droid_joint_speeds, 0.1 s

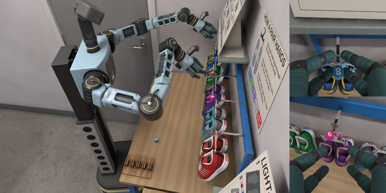R joints 80 28 -63 106 44 -98 153, 577 -82 1187, 69 0 -72, 0 -100 1, 32, tips 19 -24 131, 19 24 131, -19 24 131, -19 -24 131. L joints 79 46 -60 70 70 -52 96, 741 298 1187, 80 -21 -56, -26 -97 0, 8, tips 18 13 130, 19 -12 130, -19 -15 131, -19 17 131. Torso joints 769. Base. Camera 358 -936 1835, -7 74 -67, 99 -2 -12

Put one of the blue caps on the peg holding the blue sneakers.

[0.00, 0.00, 0.00, 0.00, 0.00, 0.00, 0.00, 0.71, 0.000, 0.000, 0.000, 0.000, 0.000, 0.000, 0.000, 0.000, 0.000, 0.000, 0.000, 0.000, 0.00, -0.01, 0.00, 0.01, -0.02, 0.00, 0.02, 0.92, 0.000, 0.000, 0.000, 0.000, 0.000, 0.000, 0.000, 0.000, 0.000, 0.000, 0.000, 0.000, 0.000, 0.000, 0.000, 0.00]
